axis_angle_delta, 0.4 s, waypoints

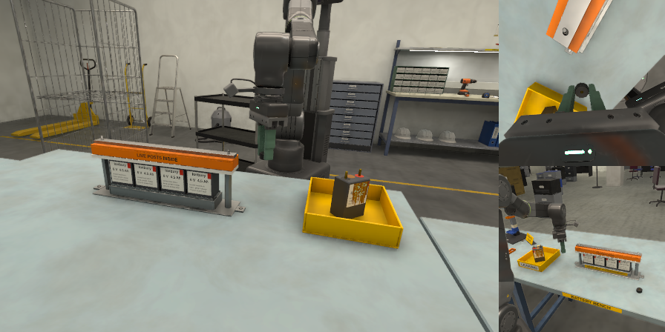R 505 201 127, 0 0 -100, -51 -86 0, 26. Base. Camera 1039 566 321, -75 -58 -33, -62 78 3

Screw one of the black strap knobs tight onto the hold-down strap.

position: 6.7 -2.9 4.7; rotation: 0.00 0.01 1.00 33.9; gripper: 0.0
